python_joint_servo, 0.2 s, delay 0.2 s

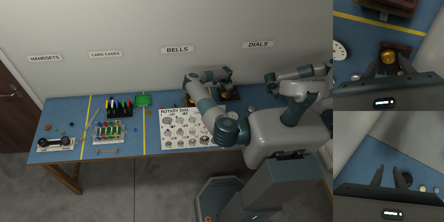R joints 89 36 -120 110 -118 88 -29, 581 -312 110, 17 -47 -87, -94 -34 0, 34. L joints 76 16 -103 75 -98 60 -8, 675 18 44, 7 -18 -98, 94 34 0, 68. Torso joints 907. Base. Camera -422 523 1421, 58 -3 -81, -7 -100 -2
right.servo_j([1.558, 0.628, -2.092, 1.913, -2.054, 1.531, -0.506])
right.gripper.move(0.034)
left.servo_j([1.332, 0.284, -1.795, 1.318, -1.708, 1.047, -0.146])
left.gripper.move(0.068)
torso.move(0.907)
base.move(0.000, 0.000, 0.000)

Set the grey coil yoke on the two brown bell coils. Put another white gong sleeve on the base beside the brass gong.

right.servo_j([1.543, 0.606, -2.067, 1.957, -2.029, 1.539, -0.453])
left.servo_j([1.375, 0.305, -1.781, 1.372, -1.691, 1.084, -0.113])
